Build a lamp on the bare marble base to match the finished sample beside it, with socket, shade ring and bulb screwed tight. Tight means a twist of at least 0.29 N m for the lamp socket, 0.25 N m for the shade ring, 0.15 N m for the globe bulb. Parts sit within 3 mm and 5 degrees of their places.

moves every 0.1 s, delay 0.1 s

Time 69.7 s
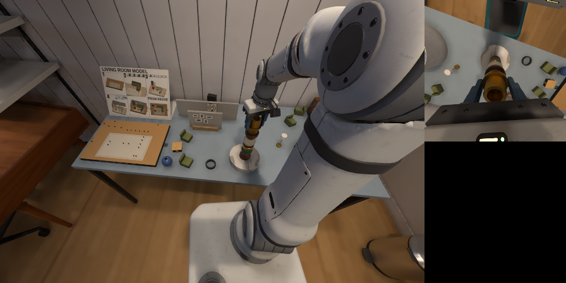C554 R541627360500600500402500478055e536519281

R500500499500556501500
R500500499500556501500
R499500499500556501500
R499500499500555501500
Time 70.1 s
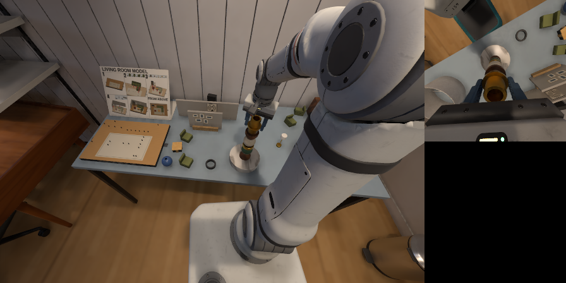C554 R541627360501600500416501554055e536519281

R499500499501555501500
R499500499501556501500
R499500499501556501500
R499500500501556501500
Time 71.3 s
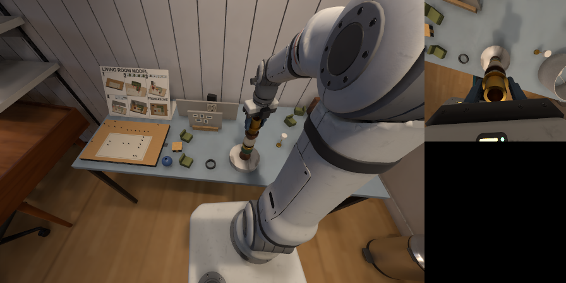C554 R541627360500600500597500525055e536519281

R500500500500502500500
hold
R500500500500500500510
hold
hold
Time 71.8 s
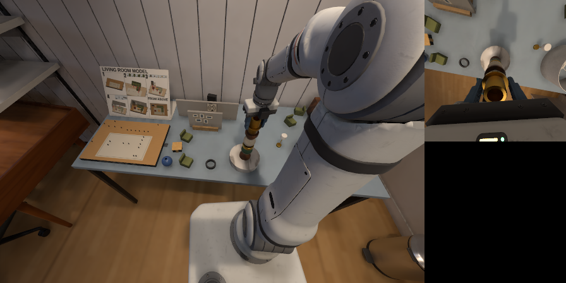C554 R541627360500600500598500519055e536519281

hold
R500499500500496500500
R500499500500479500500
R500500500500459499500
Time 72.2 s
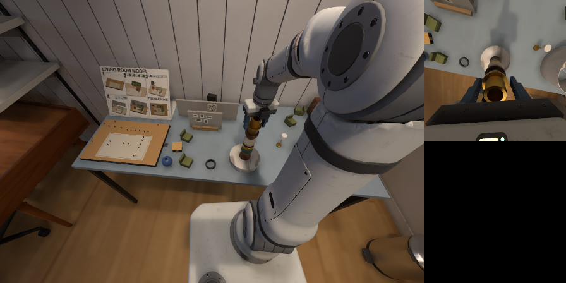C554 R541627360500600500597500524065e536519281

R500500500500448499500
R500500500500446500500
R500500500500446500500
R500500500500446500500
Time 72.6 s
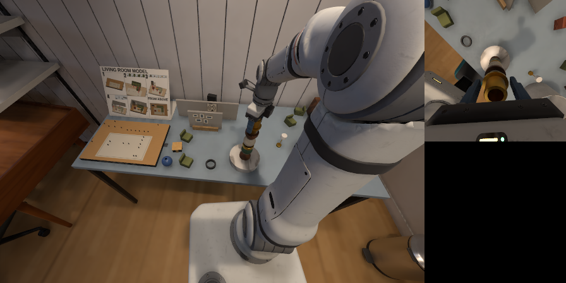C554 R541627360500600500557500582065e536519281

R500500500500446499500
R500500500500446499500
R500500500500446500500
R500499500500446500500
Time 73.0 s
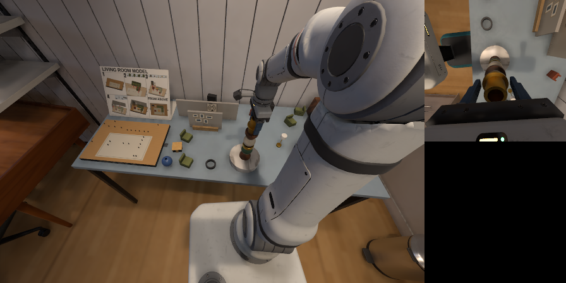C554 R541627360501600500485500599065e536519281

R500499500500446500500
R500500500500446499500
R500500500500446499500
R500500500500446500500
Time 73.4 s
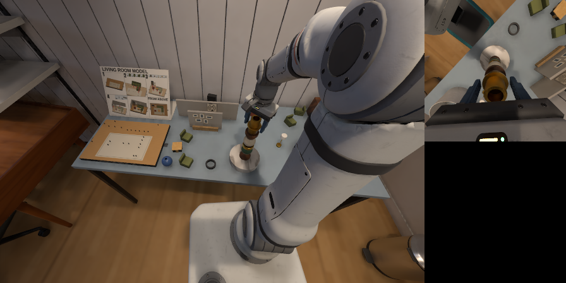C554 R541627360500600500420500561065e536519281

R500500500500446500500
R500500500500446499500
R500500500500446499500
R500500500500446500500
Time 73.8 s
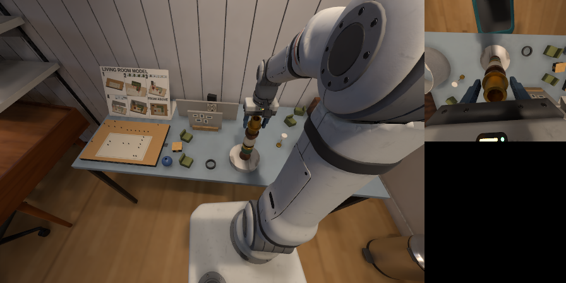C554 R541627360500600500401500488065e536519281

R501500500500446500500
R500500500500446499500
R500499500500446499500
R500499500500446499500
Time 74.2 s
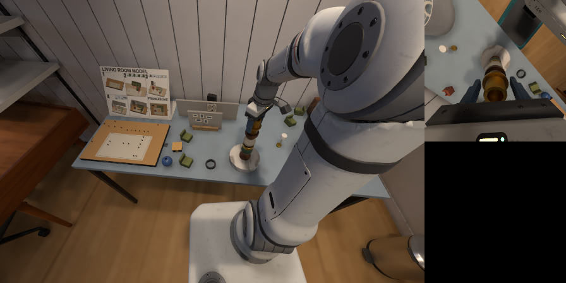C554 R541627360500600500436500423065e536519281

R500500500500446500500
R500500500500448500500
R500500500500460500500
R500500500500474500484
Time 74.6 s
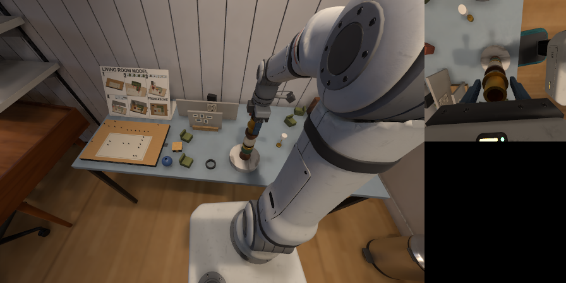C554 R541627360500600500505500400065e536519281

R500500499500487500500
hold
R500500500500502500500
R500500500500509500500
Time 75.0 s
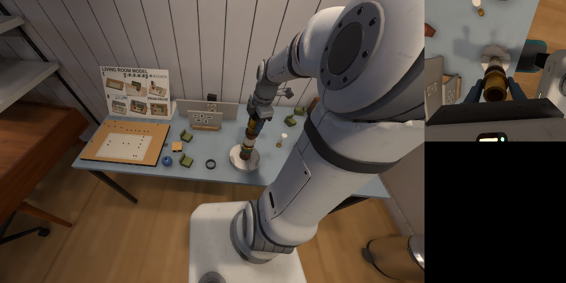C554 R541627360500600500522500402055e536519281

R500500500500524500500
R500500500500539500492
R500500500500549500500
R500500500500553500500
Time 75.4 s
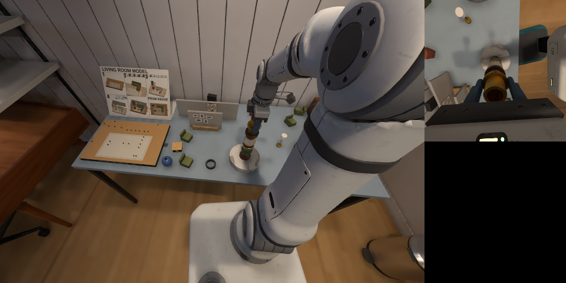C554 R541627360500600500482500402055e536519281

R500500500500555500500
R500500500500556501500
R500500500500556501500
R500500500500556501500
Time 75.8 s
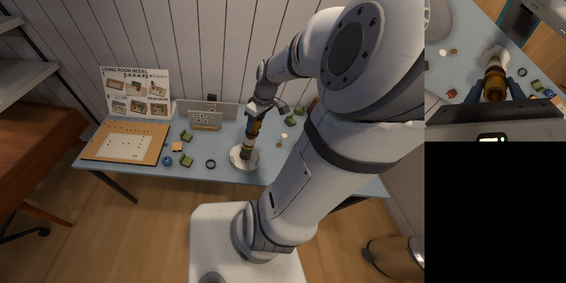C554 R541627360500600500418500442055e536519281

R500500499500556501500
R500500499500556501500
R500500499500556501500
R500500499500556501500
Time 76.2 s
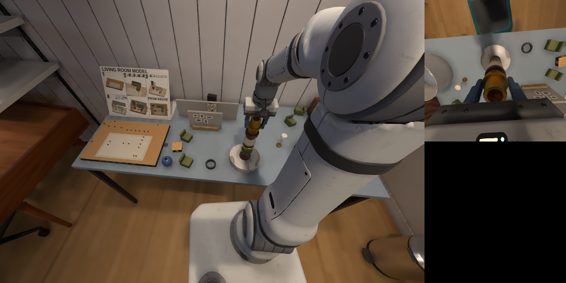C554 R541627360501600500402501517055e536519281

R500500500500556501500
R500500500500556502500
R500500500501556502500
R500500500501556501500
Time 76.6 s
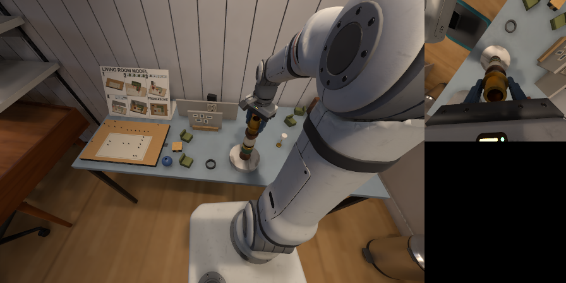C554 R541627360501600499443501582055e536519282

R500500500501555501500
R500500500501555501500
R500500500501556500500
R500500500501556500500
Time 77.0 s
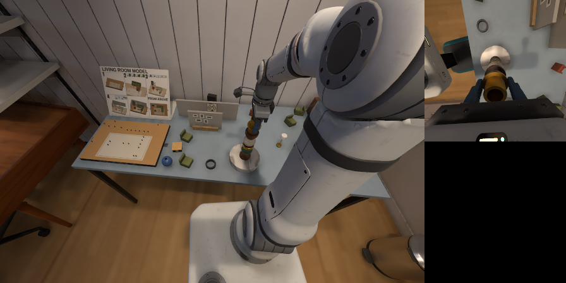C554 R541627360500600499518501598055e536519282

R500500500501556500500
R500500500501556500500
R500500500500556500500
R500500500500552500500
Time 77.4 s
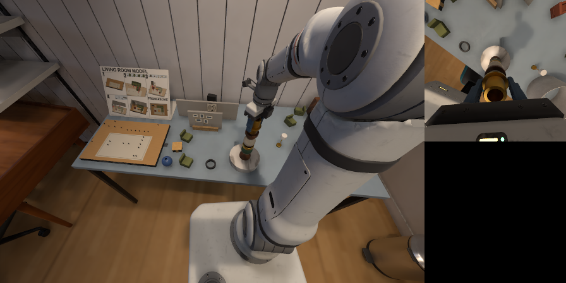C554 R541627360500600500583500556055e536519282

R500500500500534500500
hold
hold
hold
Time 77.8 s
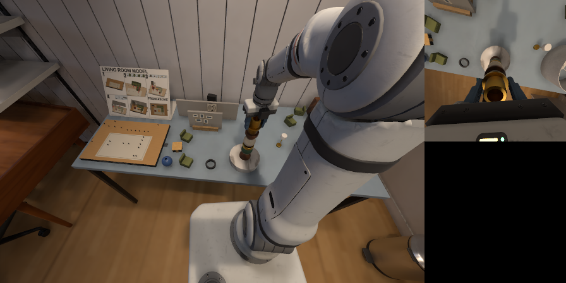C554 R541627360500600500598500520055e536519282

R500500500500500500510
hold
hold
hold
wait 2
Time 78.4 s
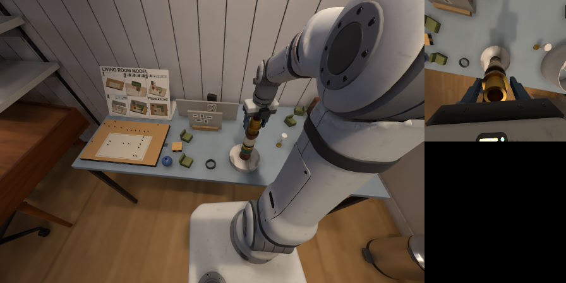C554 R541627360500600500598500520065e536519282

R500499500500489500500
R500499500500468499500
R500500500500452499500
R500500500500447500500
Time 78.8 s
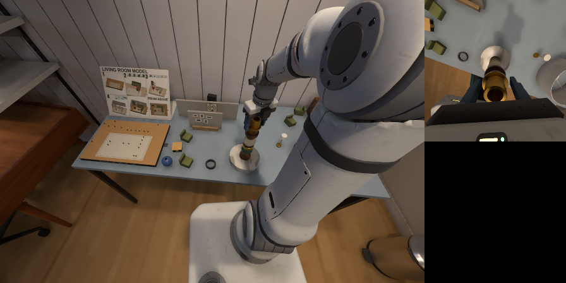C554 R541627360501600500589500546065e536519281

R500500500500446500500
R500500500500446500500
R500500500500446500500
R500500500500446500500
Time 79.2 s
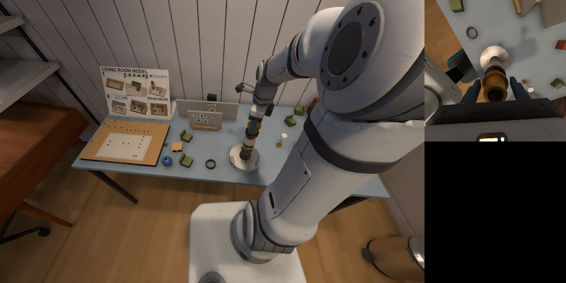C554 R541627360500600500532500595065e536519281

R500500500500446500500
R500500499500446499500
R500500500500446499500
R500499500500446500500
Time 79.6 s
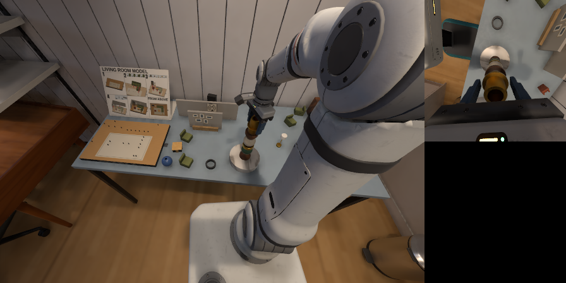C554 R541627360500600500457500590065e536519281

R500499500500446500500
R500500500500446500500
R500500500500446499500
R500500500500446499500
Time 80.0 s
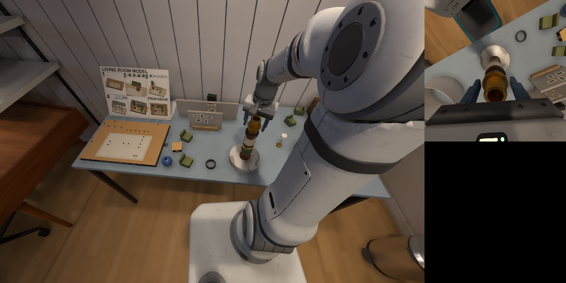C554 R541627360500600500407500536065e536519281

R500500500500446500500
R500500500500446500500
R500500500500446500500
R500500500500446499500
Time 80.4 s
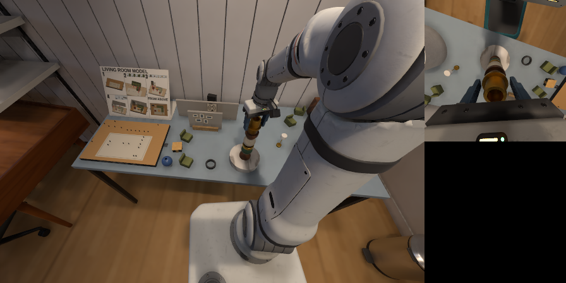C554 R541627360500600500408500461065e536519281

R500500499500446499500
R500500500500446500500
R500499500500446500500
R501499500500446500500
